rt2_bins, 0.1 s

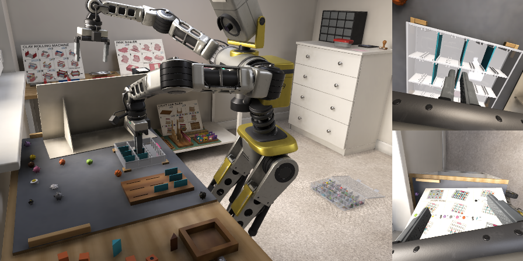R 586 -318 317, 15 0 -99, -88 -45 -13, 110. L 437 23 40, 0 0 -100, 19 -98 0, 13. Base. Camera 501 1127 551, -23 -90 -37, -97 24 1

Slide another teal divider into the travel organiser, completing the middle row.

0 128 128 128 128 128 128 0 128 128 132 128 128 128 225 128 128 128
